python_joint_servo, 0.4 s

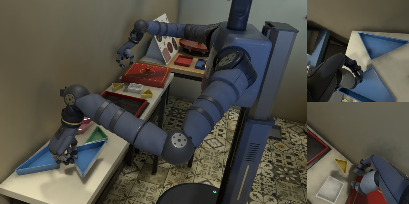R joints 54 70 -52 112 63 -80 44, 500 -351 126, -21 2 -98, 97 -11 -21, 23, tips 15 28 124, 24 66 125, 6 65 125, -10 40 66, -21 39 59. L joints 47 50 -36 86 51 -97 53, 556 388 76, -32 -24 -92, -74 -54 40, 0, tips 15 -38 124, 23 -53 125, 6 -53 125, -10 -40 60, -21 -40 54. Torso joints 664. Base. Camera 297 1106 679, 2 -89 -46, -99 -7 9
right.servo_j([0.947, 1.217, -0.905, 1.952, 1.104, -1.399, 0.769])
right.gripper.move(0.023)
right.move_thumb(0.015, 0.028, 0.124)
right.move_index(0.024, 0.066, 0.125)
right.move_middle(0.006, 0.065, 0.125)
right.move_ring(-0.010, 0.040, 0.066)
right.move_little(-0.021, 0.039, 0.059)
left.servo_j([0.821, 0.881, -0.624, 1.504, 0.888, -1.694, 0.934])
left.gripper.move(0.000)
left.move_thumb(0.015, -0.038, 0.124)
left.move_index(0.023, -0.053, 0.125)
left.move_middle(0.006, -0.053, 0.125)
left.move_ring(-0.010, -0.040, 0.060)
left.move_little(-0.021, -0.040, 0.054)
torso.move(0.664)
base.move(0.000, 0.000, 0.000)

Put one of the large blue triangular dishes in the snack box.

right.move_thumb(0.015, 0.027, 0.124)
right.move_index(0.024, 0.066, 0.126)
right.move_middle(0.006, 0.066, 0.125)
right.move_little(-0.021, 0.039, 0.060)
left.servo_j([0.824, 0.765, -0.684, 1.695, 0.857, -1.826, 1.159])
left.move_thumb(0.016, -0.055, 0.118)
left.move_index(0.022, -0.046, 0.122)
left.move_middle(0.005, -0.046, 0.121)
left.move_ring(-0.010, -0.041, 0.057)
left.move_little(-0.021, -0.041, 0.052)
